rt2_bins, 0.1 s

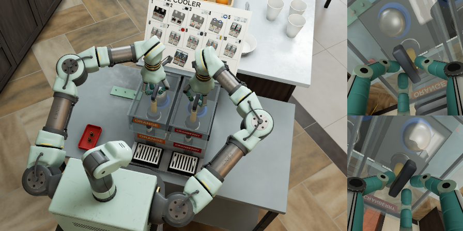R 526 -205 363, -1 2 -100, -2 -100 -2, 24, tips 0 -26 146, 13 10 144, -13 10 144. L 534 -22 360, 0 -2 -100, -5 -100 2, 23, tips 0 26 146, 12 -11 144, -12 -11 144. Base. Camera -309 -235 1512, 54 8 -84, 21 -98 4

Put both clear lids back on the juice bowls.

0 126 127 139 128 128 128 123 128 122 128 134 131 129 122 131 128 126 130 139 128 128 128 119 128 135 129 132 126 129 124 125 129 128 128 128
